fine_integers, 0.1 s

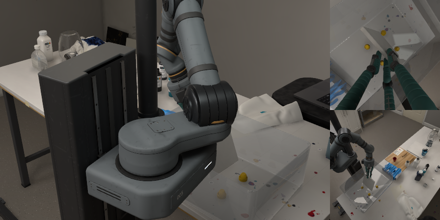R 1 413 192, 45 13 -88, 89 -17 43, 19. Base. Camera 522 -643 904, -48 74 -48, 84 54 0
116,41294,19181,21587,18854,6511,1916,0,0,0

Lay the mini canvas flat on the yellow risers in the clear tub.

1139,41003,18781,21596,18988,6561,1025,-3,-1,0
